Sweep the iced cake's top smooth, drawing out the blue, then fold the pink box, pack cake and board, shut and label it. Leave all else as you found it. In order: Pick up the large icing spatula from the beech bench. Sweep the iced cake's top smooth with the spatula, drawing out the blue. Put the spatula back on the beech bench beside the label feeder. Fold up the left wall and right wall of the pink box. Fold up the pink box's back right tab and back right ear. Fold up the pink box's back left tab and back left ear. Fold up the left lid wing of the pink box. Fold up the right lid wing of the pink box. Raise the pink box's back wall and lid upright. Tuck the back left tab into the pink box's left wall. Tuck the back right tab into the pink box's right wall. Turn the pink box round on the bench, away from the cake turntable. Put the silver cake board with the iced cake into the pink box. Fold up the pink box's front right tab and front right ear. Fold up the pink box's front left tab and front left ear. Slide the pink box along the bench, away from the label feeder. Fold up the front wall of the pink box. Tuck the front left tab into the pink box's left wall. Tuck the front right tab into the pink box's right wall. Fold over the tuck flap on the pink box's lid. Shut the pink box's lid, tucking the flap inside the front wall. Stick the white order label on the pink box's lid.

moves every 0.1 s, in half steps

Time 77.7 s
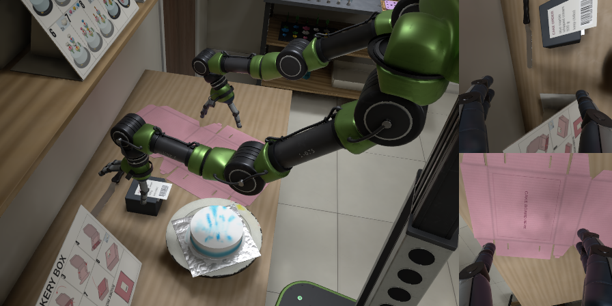C542 R506755584500600500409500542126t500425646i512574647m488574647e561669552 L433743484457588520580548463126t500575645i512426647m488426647e522681442

R506496497 L503498497
hold
hold
L503498500
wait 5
R501498496500498503500t500501500i500499500m500499500 L503498497501498501500t500499500i500501500m500501500
R487498488499488510500t500509500i500491500m500491500 L507498487508486500500t500491500i500509500m500509500
R470500477496474518500t500512500i500488500m500488500 L514500477517474500500t500488500i500512500m500512500
R460498467495464523500t500511500i500489500m500489500 L519500469523466497500t500489500i500511500m500511500
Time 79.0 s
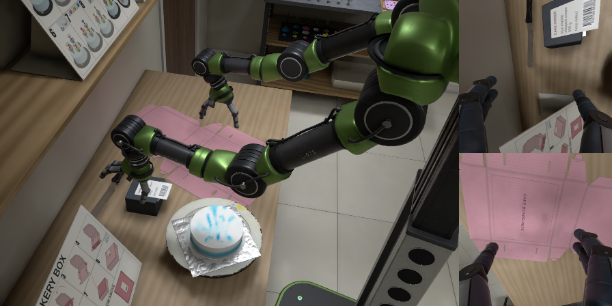C542 R503755583495600498407496536116t500432646i512566647m488566647e562671551 L433743482455587520582549470117t500568646i512434647m488434647e524682441

R457498461493460524500t500510499i500490499m500490499 L522498466527462495500t500489500i500511500m500511500
R458494460495458526500t500511500i500489500m500489500 L525496466527460495500t500498500i500501500m500501500
R461494460495458526500t500511500i500489500m500489500 L529494467528460494500t500490501i500507501m500507501
R465492458496458524500t500512500i500488500m500488500 L533490465527462492500t500496500i500504500m500504500
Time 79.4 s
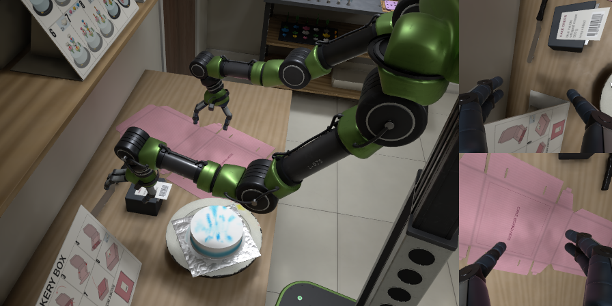C542 R495755576482598492402483514091t500445646i512553647m488553647e564675546 L437743477452585523587549497102t500560646i512441647m488441647e530689434

R468490458498458523500t500511500i500489500m500489500 L536488465528462491500i500504500m500504500
R471488455498456523500t500511500i500489500m500489500 L540484467528462491500t500502499i500498499m500498499
R474486455496456521500t500511500i500488500m500488500 L545482468530464490500t500491500i500506500m500506500
R478486454498456520500t500512500i500488500m500488500 L549478467528464488500t500499500i500501500m500501500
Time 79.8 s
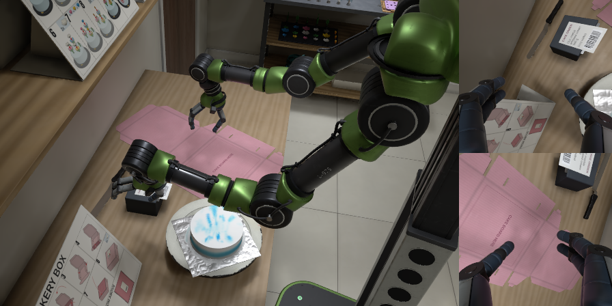C542 R489753569473595485405471490065t500458646i512540647m488540647e567679542 L443740471451583526587543524094t500555646i512444647m488444647e538695428

R481484454499456518500t500502500i500498500m500498500 L553474468529466487500t500493500i500506500m500506500
R485484452500456520500t500510498i500493499m500493499 L557470469531466485500t500504500i500499500m500499500
R489482454502456518500t500502500i500499500m500499500 L563466472532466484500
R492480453502454518500t500510498i500492499m500492499 L570462473531468482500
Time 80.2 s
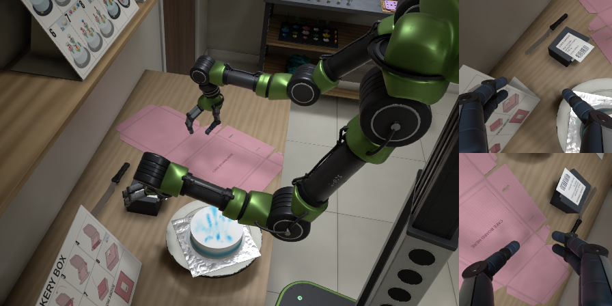C542 R486751561468592477414461466048t500467645i512533646m488533646e570684537 L452736466453582531583530548089t500553646i512447647m488447647e548699423

R495478453503454517500t500501500i500497500m500497500 L576458473531470482500
R499478455503454517500t500507499i500495499m500495499 L582452476532472481500t500501499
R502478455505454515500t500498501i500501500m500501500 L586448477534472480500
R505476455505454515500i500501500m500501500 L594442480534474477500
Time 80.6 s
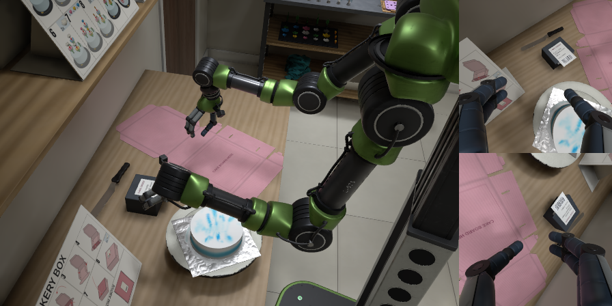C542 R485747553466589470431455444040t500472645i512529646m488529646e574688533 L465728462455581538575511566092t500555645i512447647m488447647e560703418

R508476455506454514500 L601436481535476475500
R512476456507454513500 L609430485535478475500
R515476459507454513500 L613424487535482475500
R518474461510454513500 L616422492532486475500
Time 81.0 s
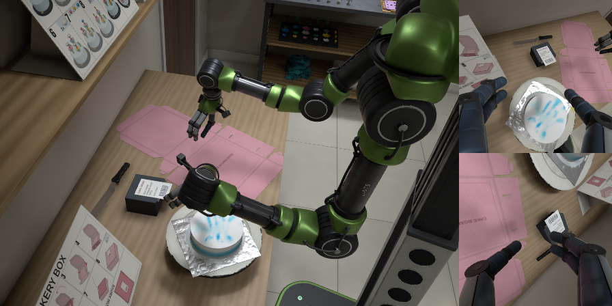C542 R487744546468588464452453426044t500469645i512530646m488530646e579692529 L483717460461578548565487575092t500556645i512447647m488447647e575705416

R519474460510454513500 L610426495528490477500
R523474461512454511500 L579446498521494484500
R525474463512454511500 L542470499
R525472466513454510500
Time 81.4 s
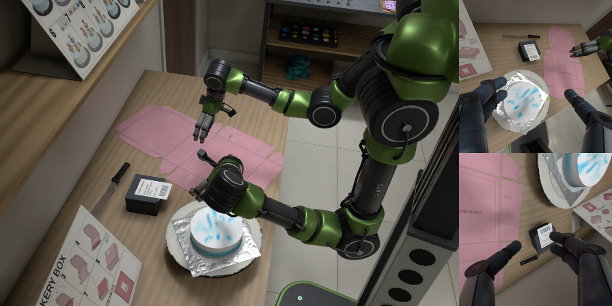C542 R490739539472588462477455414044t500469645i512530646m488530646e584695526 L497707459466575556559470575092t500556645i512447647m488447647e585705416

R528472468513456510500 L504498499501500499500
R529470470516456510500
R533470471516456510500
R536468474519456510500
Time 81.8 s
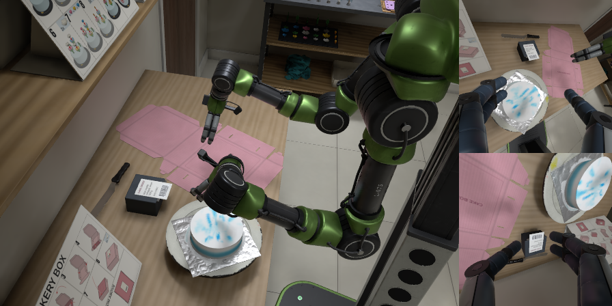C542 R494735534477590463502463407044t500469645i512530646m488530646e590698523 L497707459467575557559469575092t500556645i512447647m488447647e585705416

R538468475519456510500
R539468477520456508500
R539466479520456508500
R539464482521458507500
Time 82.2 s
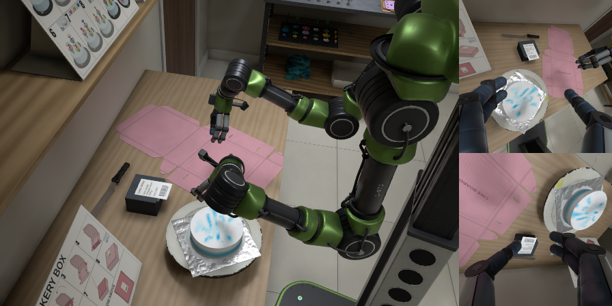C542 R501729531481593469528474408044t500469645i512530646m488530646e597701520 L497707459467575557559469575092t500556645i512447647m488447647e585705416

R542464485523458508500
R542462488526458508500
R544460489526460508500
R545458491527460507500
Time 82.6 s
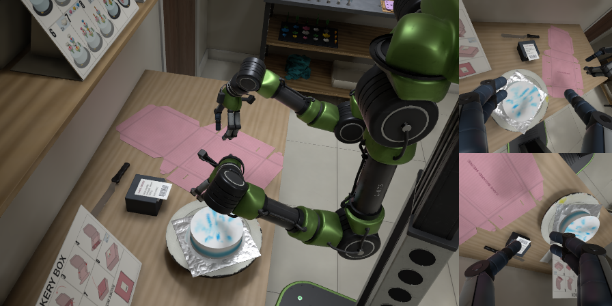C542 R507723529484596478551489414044t500469645i512530646m488530646e604703518 L497707459467575557559469575092t500556645i512447647m488447647e585705416

R545456493527462507500
R547456495528462505500
R545452499530462507500
R547450501530462507500
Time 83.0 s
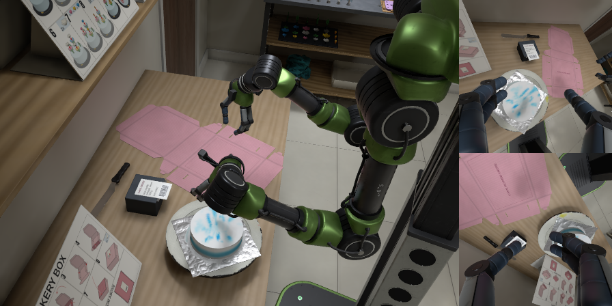C542 R515716528484598491569504427044t500469645i512530646m488530646e611704517 L497707459467575557559469575092t500556645i512447647m488447647e585705416

R548448502533464506500
R548444505534466508500
R547446506533468506500
R534460505523478505500
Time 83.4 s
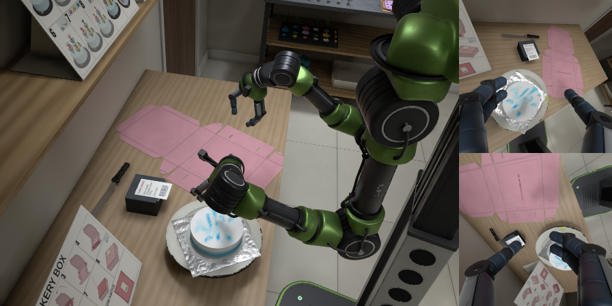C542 R522707529480598506581520445044t500469645i512530646m488530646e619705516 L497707459467575557559469575092t500556645i512447647m488447647e585705416

hold
hold
hold
hold
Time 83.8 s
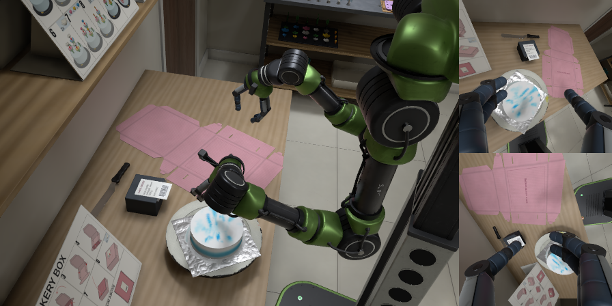C542 R524704530478597510584524450044t500469645i512530646m488530646e621705516 L497707459467575557559470575092t500556645i512447647m488447647e585705416

L503498500
hold
R506498500
R507498498 L506498500
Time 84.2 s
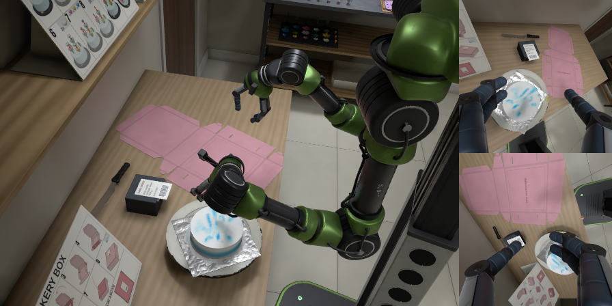C542 R524704529478597510584524450044t500469645i512530646m488530646e621705516 L497707459466575557559470575092t500556645i512447647m488447647e585705416

L506498500
hold
hold
L503498500
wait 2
E508500
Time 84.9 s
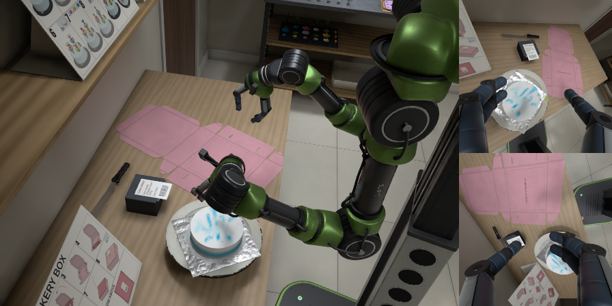C542 R525704529478597510584524450044t500469645i512530646m488530646e621705516 L498707459467575557559470575092t500556645i512447647m488447647e585705416

E531501
E559502
E577503
E573502
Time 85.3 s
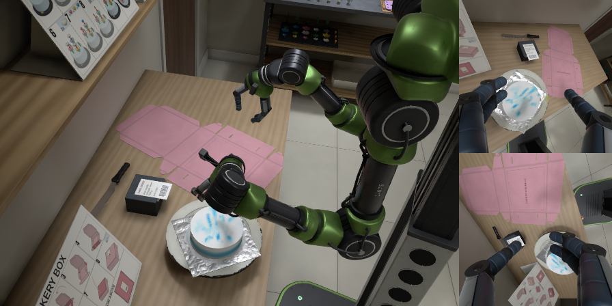C542 R525704529478597510584524450044t500469645i512530646m488530646e621705516 L498707459467575557559470575092t500556645i512447647m488447647e585705416

E550501
hold
hold
hold
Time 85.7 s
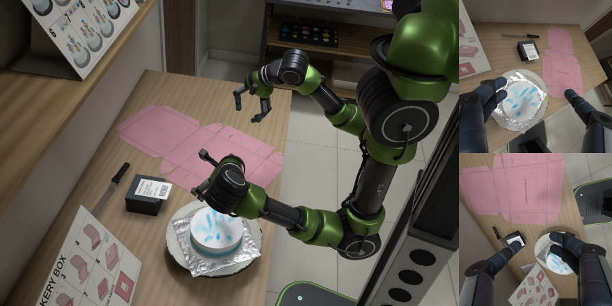C542 R525704529478597510584524450044t500469645i512530646m488530646e621705516 L498707459467575557559470575092t500556645i512447647m488447647e585705416

hold
hold
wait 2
B506497505
B517492513
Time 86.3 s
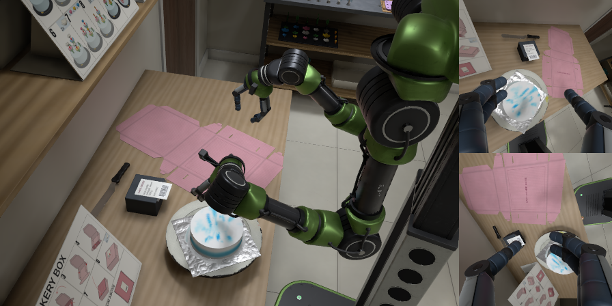C542 R523704529478597510584524451044t500469645i512530646m488530646e620705517 L497707459466575557558469576092t500556645i512447647m488447647e585705416

B529487521
B539483528
R490506513499500498500 B548479534
B553477538
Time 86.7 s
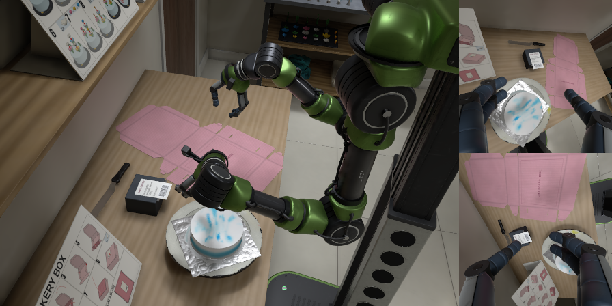C542 R503704535477597508588524459044t500469645i512530646m488530646e604705529 L484707463461575553551470581092t500556645i512447647m488447647e576705426

B554477540
B552478539
R507496494 B548479536
B542482531
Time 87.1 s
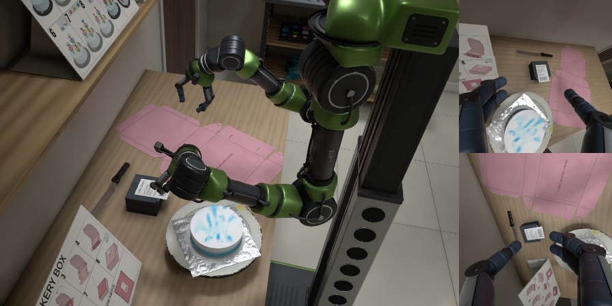C542 R478704539477597505592523469044t500469645i512530646m488530646e578705545 L467707465455575548541470586092t500556645i512447647m488447647e563705440

B532486524
B521491515
B509495507
hold
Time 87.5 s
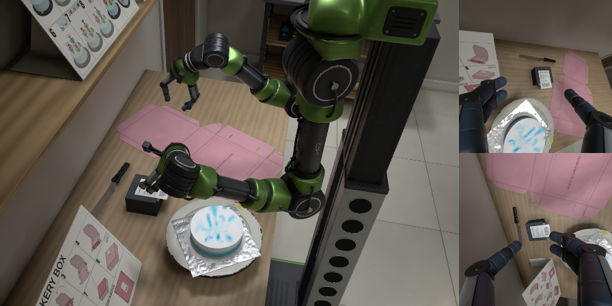C542 R469705540477597504593523473044t500469645i512530646m488530646e567705551 L461707465454575546538470587092t500556645i512447647m488447647e558705445

hold
hold
hold
hold
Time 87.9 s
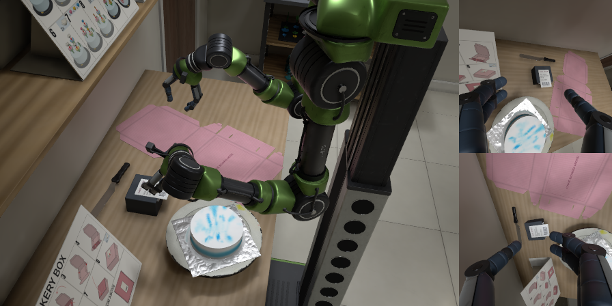C542 R471704539477597504593524473044t500469645i512530646m488530646e567705551 L462707464453575547538470587092t500556645i512447647m488447647e557705445

hold
hold
hold
hold
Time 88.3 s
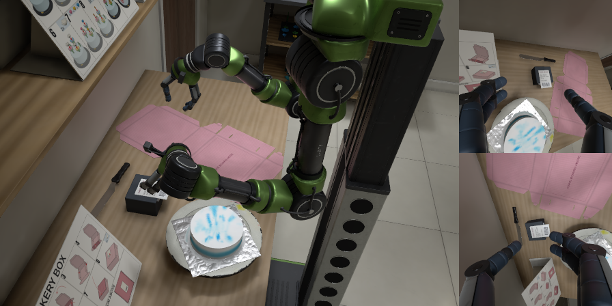C542 R470704540477597504593523473044t500469645i512530646m488530646e567705551 L462707465453575546538470587092t500556645i512447647m488447647e557705445

hold
hold
hold
hold
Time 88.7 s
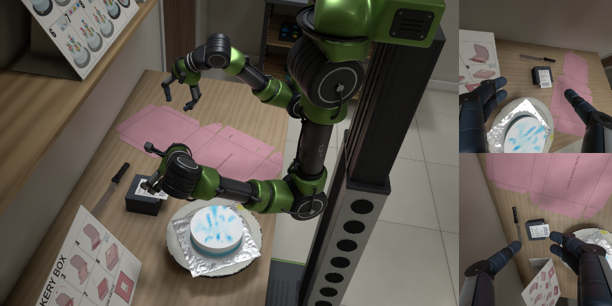C542 R470704540477597504593523473044t500469645i512530646m488530646e567705551 L462707465453575546538470587092t500556645i512447647m488447647e557705445

R502504502 L502504502
R504516499e500518500 L504516501e500518500
R506530499e500534500 L504530499e500534500
R504546499e500548500 L504546499e500548500
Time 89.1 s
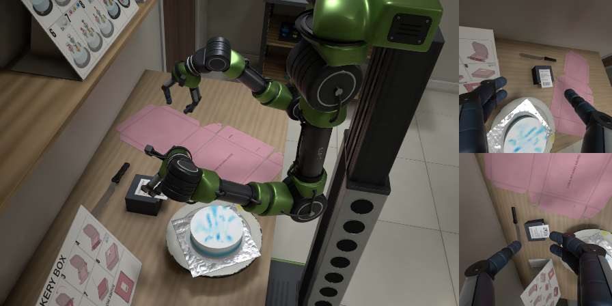C542 R470708539477597504593523473044t500469645i512530646m488530646e567707551 L462710465453575546538470587092t500556645i512447647m488447647e558707445

R502558500e504552501 L502558500e502552502
R500562502e506554501 L502562500e504554501
R502560502e504554501 L502558502e502554500
R502554502e500554500 L502554502e500554500
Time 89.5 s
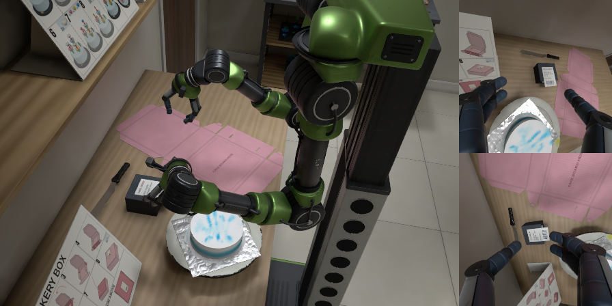C542 R470718540477597504593523473044t500469645i512530646m488530646e568716551 L462721465453575547538469587092t500556645i512447647m488447647e558716445

R504552499e500554500 L502552502e500554500
R502552500e500554500 L502552500e500554500
R502552500e500554500 L502552500e500554500
R502552500e500554500 L502552500e498554500
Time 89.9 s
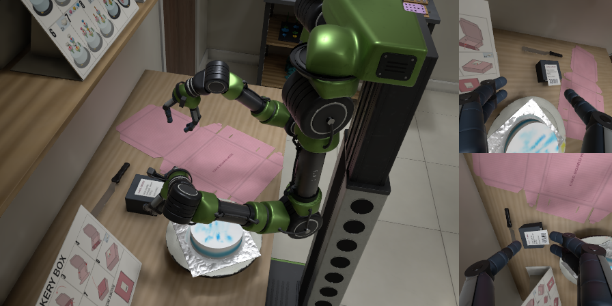C542 R470727539477597504593523473044t500469645i512530646m488530646e568725551 L462730465453575547538470587092t500556645i512447647m488447647e558725445

R502554502e500554500 L502552500e500554500
R502554502e500554500 L502552500e500554500
R502552502e500554500 L502550500e498554500
R502550500e498554500 L502550502e498554500
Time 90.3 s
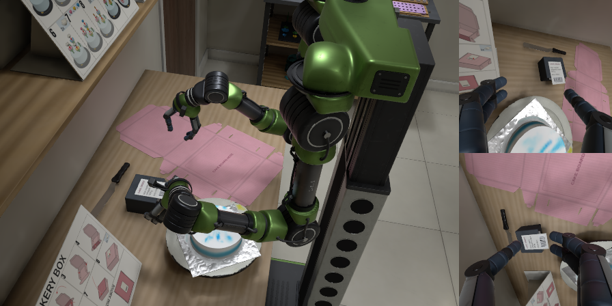C542 R470736540477597504593523473044t500469645i512530646m488530646e568734551 L462739465453575547538469587092t500556645i512447647m488447647e558734445

R502548500e496554499 L502548502e498554498
R502540500e491554497 L502540502e496554499
R502528500e491540497 L502528500e494540499
hold
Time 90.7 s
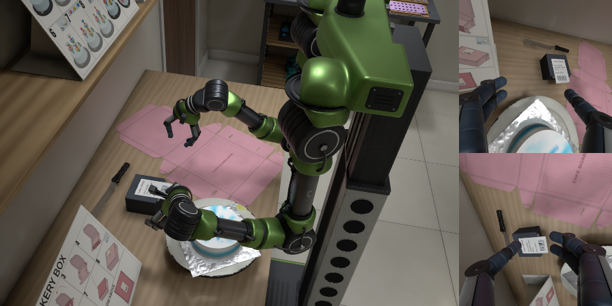C542 R470742539477597504593523473044t500469645i512530646m488530646e567743551 L462745465453575546538470587092t500556645i512447647m488447647e557743445

hold
hold
hold
R463518509499500496500
R422538516499500492500
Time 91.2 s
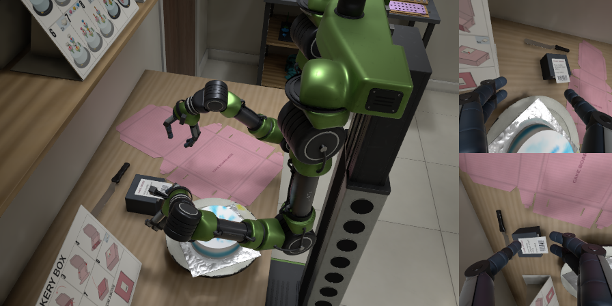C542 R469743540477597504594523473044t500469645i512530646m488530646e566743551 L462745465453575547538470587092t500556645i512447647m488447647e557744445

R390552522498500488500
R380556524498502488500
R379558526498502488500
R379556526498500488500
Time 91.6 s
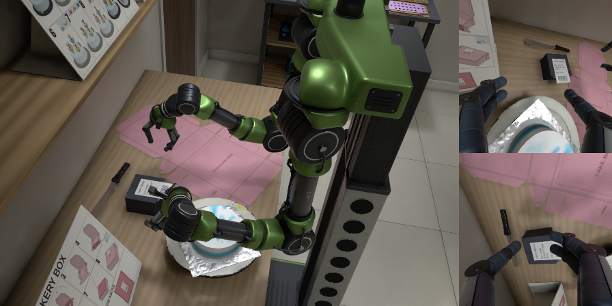C542 R450753543485599503595515472044t500469645i512530646m488530646e550741549 L462745465453575546538470587092t500556645i512447647m488447647e557744445

R381556526498500488500
R380556524496500491500
R380560524496502491500
R382564523498502490500
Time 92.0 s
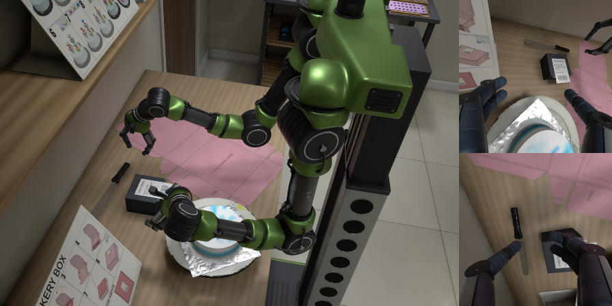C542 R430763547492600501596508472044t500469645i512530646m488530646e533735549 L462745465453575546538470587092t500556645i512447647m488447647e557744445

R394576521498500488500
R410590518498500490500
R441608513499500492500
R469620508
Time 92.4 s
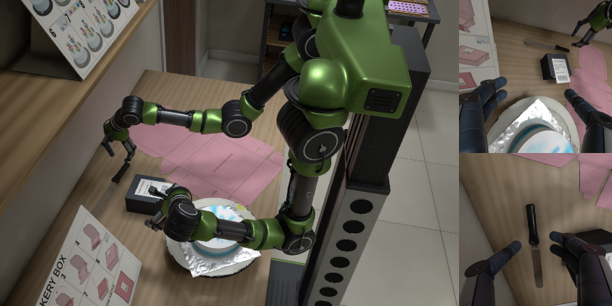C542 R413777550500600501596501471045t500469645i512530646m488530646e517726549 L462745465453575546538470587092t500556645i512447647m488447647e558744445

R491616504
R500602500
R504576499498500502500
R504552499
